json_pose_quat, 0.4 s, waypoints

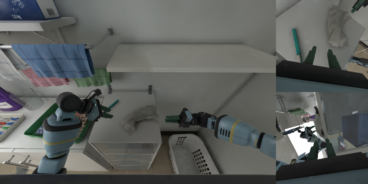R 449 -181 895, 5 100 -6, 0 -6 -100, 23. L 451 162 956, 28 -54 -79, -89 -45 0, 37. Base. Head 0 43. Camera 152 0 1398, 73 0 -68, 0 -100 0
{"right": {"position": [0.449, -0.181, 0.895], "rotation": [0.684, -0.729, 0.015, -0.018], "gripper": 0.023}, "left": {"position": [0.451, 0.162, 0.956], "rotation": [0.167, 0.807, -0.496, 0.275], "gripper": 0.037}, "base": [0.000, 0.000, 0.000], "head": [0.001, 0.749]}

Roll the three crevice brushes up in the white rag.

{"left": {"position": [0.410, 0.123, 0.954], "rotation": [0.193, 0.747, -0.586, 0.248]}, "head": [-0.002, 0.748]}
